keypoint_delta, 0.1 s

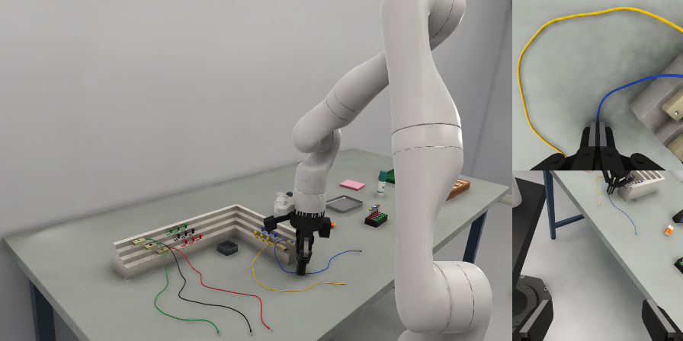R 621 308 800, -67 74 10, -15 -27 95, 85. L 138 485 831, 0 100 0, 4 0 100, 0. Camera 511, 2 30 95, 100 -7 0

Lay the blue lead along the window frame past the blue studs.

R500500500 L500481495492500501488500511
